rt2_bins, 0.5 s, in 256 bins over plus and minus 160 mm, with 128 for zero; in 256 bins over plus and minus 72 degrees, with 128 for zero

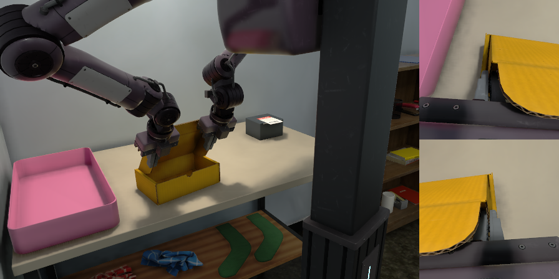R 379 -61 122, 52 -6 -85, -15 -99 -2, 2. L 404 137 121, 52 -7 -85, -9 -100 3, 2. Base. Camera -373 616 500, 70 -63 -33, -68 -73 -5

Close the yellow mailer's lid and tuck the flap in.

0 125 128 131 128 129 128 203 128 128 128 128 128 128 246 128 128 128
